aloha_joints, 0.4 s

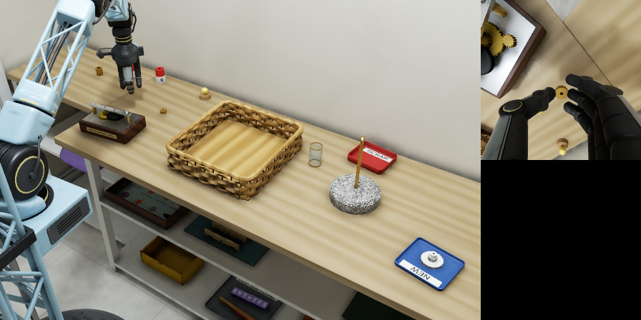R joints -4 50 26 80 -24 56 -3, 803 265 895, 0 0 -100, 79 62 0, 21, tips 0 -22 175, 30 17 177, 0 22 178, -30 17 177. Torso joints 469. Base. Camera -546 -991 1887, 69 40 -60, 49 -87 -2
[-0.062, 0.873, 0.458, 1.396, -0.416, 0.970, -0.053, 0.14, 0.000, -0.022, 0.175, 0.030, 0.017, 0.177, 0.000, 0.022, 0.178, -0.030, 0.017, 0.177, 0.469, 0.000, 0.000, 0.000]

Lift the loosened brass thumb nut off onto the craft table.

[-0.154, 0.921, 0.296, 1.389, -0.300, 0.873, 0.456, 0.04, 0.000, -0.019, 0.175, 0.030, 0.017, 0.177, 0.000, 0.017, 0.177, -0.030, 0.017, 0.177, 0.469, 0.000, 0.000, 0.000]
